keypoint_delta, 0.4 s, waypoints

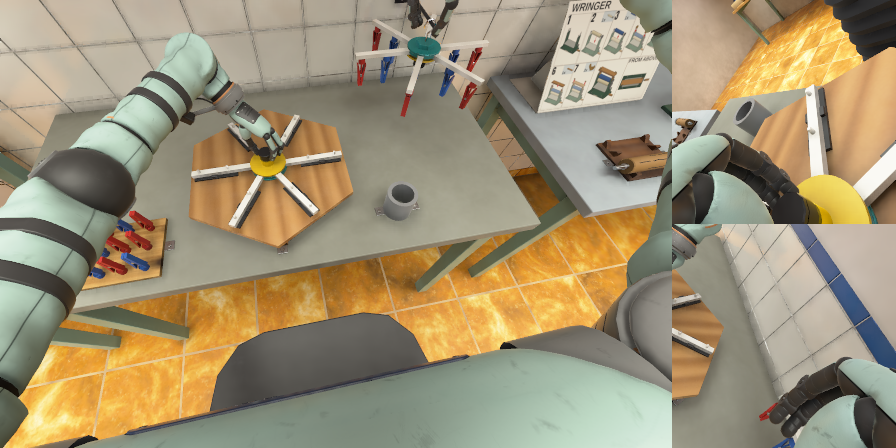R 157 236 511, 0 100 0, -71 0 70, 26, tips 13 20 105, 18 59 105, 3 59 105. L -155 462 431, 0 100 0, -95 0 30, 25, tips 13 -21 104, 18 -59 105, 3 -59 105. Base. Camera 587, 1 88 48, 100 -2 0

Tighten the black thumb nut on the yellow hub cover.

R499500500497500503504500497t500500500i500500500m500500500 L500500500504500499495500502t500500500i500500500 B500500500
